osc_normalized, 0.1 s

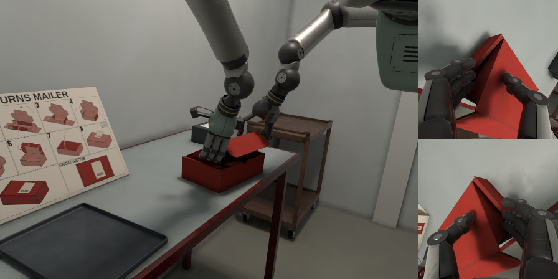R 527 -69 121, 45 11 -88, -60 -70 -39, 46, tips 0 -33 145, 23 31 147, 0 31 147, -23 31 146. L 525 143 118, 45 -12 -88, 60 -69 40, 43, tips 0 32 145, 23 -29 147, 0 -29 147, -23 -30 147. Base. Camera -49 841 407, 61 -74 -28, -76 -65 6

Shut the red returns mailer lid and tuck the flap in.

[-0.014, -0.023, 0.118, 0.007, 0.006, -0.014, 0.03, 0.000, 0.000, 0.000, 0.000, 0.000, 0.000, 0.000, 0.000, 0.000, 0.000, 0.016, -0.002, 0.000, 0.000, 0.000, 0.000, 0.000, 0.000, 0.36, 0.000, -0.002, -0.006, 0.000, 0.000, 0.000, 0.000, 0.000, 0.000, 0.000, 0.000, 0.000, 0.000, 0.000, 0.000]
